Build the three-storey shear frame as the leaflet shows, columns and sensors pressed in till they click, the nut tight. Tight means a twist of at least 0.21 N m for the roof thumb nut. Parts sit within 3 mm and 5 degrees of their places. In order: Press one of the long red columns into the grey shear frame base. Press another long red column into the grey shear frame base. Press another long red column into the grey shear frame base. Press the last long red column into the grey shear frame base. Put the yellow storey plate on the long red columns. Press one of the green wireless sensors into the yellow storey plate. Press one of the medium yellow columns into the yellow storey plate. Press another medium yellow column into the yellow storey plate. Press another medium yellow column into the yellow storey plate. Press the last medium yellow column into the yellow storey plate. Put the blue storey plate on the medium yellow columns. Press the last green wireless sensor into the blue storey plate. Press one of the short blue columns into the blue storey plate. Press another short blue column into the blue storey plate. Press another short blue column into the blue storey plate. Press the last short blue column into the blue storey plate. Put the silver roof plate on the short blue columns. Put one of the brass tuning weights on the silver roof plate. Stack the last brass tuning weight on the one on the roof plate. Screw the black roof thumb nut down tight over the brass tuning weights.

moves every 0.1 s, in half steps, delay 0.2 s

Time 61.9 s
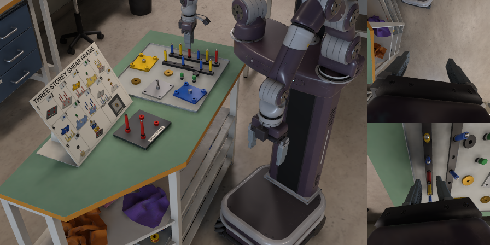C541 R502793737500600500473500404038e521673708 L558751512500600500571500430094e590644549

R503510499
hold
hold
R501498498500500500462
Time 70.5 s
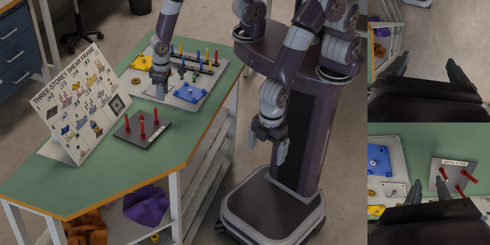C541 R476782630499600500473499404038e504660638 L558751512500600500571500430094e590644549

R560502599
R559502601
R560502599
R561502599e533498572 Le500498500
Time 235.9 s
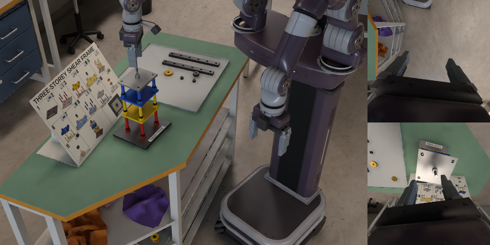C541 R453734620500600500483500401060e507637638 L558741512500600500571500430094e590634549

R485562588502504501500
R489568583502504501500
R490574579
R489578577502502501500
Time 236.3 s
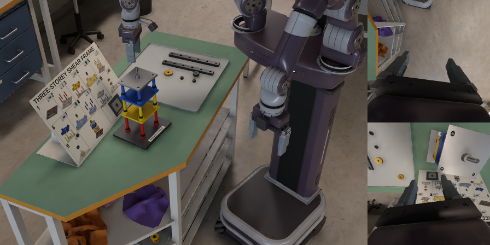C541 R449744639500600499480499402060e502641647 L558741512500600500571500430094e590634549

R488578574502504501500
R488578574
R489578575501502503500
R489578575501504503500
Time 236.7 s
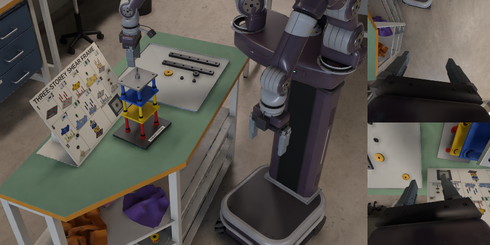C541 R447760655501600500478500402060e494651655 L558741512500600500571500430094e590634549

R489578575
R489580575
R490578573501502503500
R488578572501504503500
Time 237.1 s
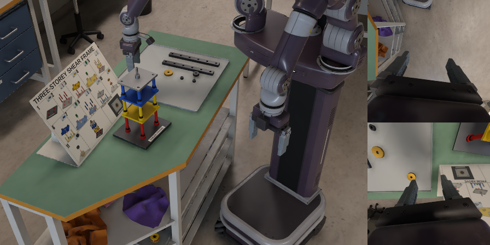C541 R444777671501600499476500403060e487665664 L558741512500600500571500430094e590634549

R490572567
R493564559502502501500
R494546545
R495530530501502503500
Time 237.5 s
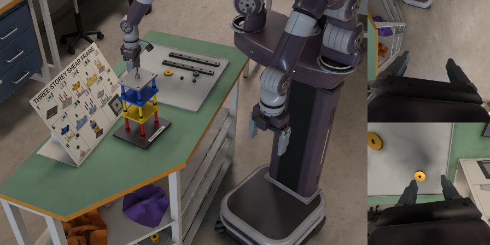C541 R442793686501600499474499403060e484682674 L558741512500600500571500430094e590634549

R500516517
hold
R502498501
hold
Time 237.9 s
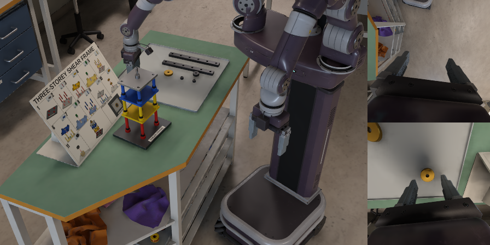C541 R441801693500600499473499404060e484691678 L558741512500600500571500430094e590634549

hold
hold
hold
R503498499
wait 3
R506512502
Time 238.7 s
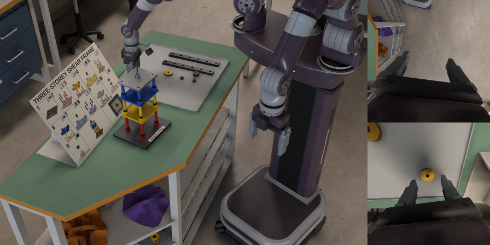C541 R441801693500600500473500404060e484691678 L558741512500600500571500430094e590634549

R508528503
R508534503
R504532500
R504524500
